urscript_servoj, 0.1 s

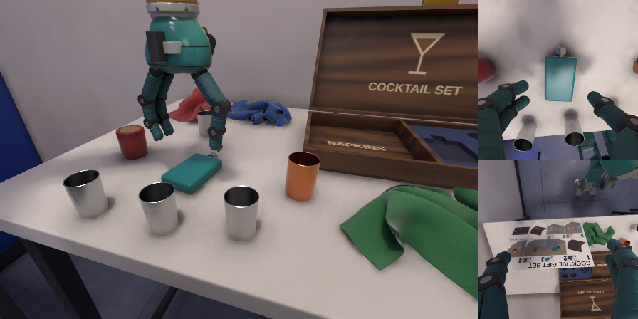R joints 11 146 13 79 -34 109 98, 310 -393 476, 0 0 -100, 0 100 0, 126, tips 0 -75 146, 12 74 147, -12 74 147. L joints 89 60 -80 98 -86 81 -43, 475 194 76, -1 0 -100, -18 -98 0, 80, tips 0 49 145, 12 -48 147, -12 -48 147. Torso joints 483. Base. Head 17 29. Camera 195 27 206, 84 26 -48, 30 -96 0
servoj([0.1916, 2.5565, 0.2279, 1.3788, -0.5958, 1.8973, 1.7111]) # right
rq_move(0) # right
set_thumb([0.000, -0.075, 0.146]) # right
set_index([0.012, 0.074, 0.147]) # right
set_middle([-0.012, 0.074, 0.147]) # right
servoj([1.5586, 1.0426, -1.4000, 1.7162, -1.5042, 1.4114, -0.7535]) # left
rq_move(93) # left
set_thumb([0.000, 0.049, 0.145]) # left
set_index([0.012, -0.048, 0.147]) # left
set_middle([-0.012, -0.048, 0.147]) # left
set_torso([0.483])
set_base([0.000, 0.000, 0.0000])
set_head([0.3011, 0.4980])

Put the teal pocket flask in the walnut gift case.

servoj([1.5561, 1.0424, -1.4008, 1.7170, -1.5068, 1.4088, -0.7530]) # left
rq_move(97) # left
set_thumb([0.000, 0.047, 0.145]) # left
set_index([0.012, -0.046, 0.147]) # left
set_middle([-0.012, -0.046, 0.147]) # left
set_base([0.000, 0.000, 0.0002])
set_head([0.2990, 0.4970])
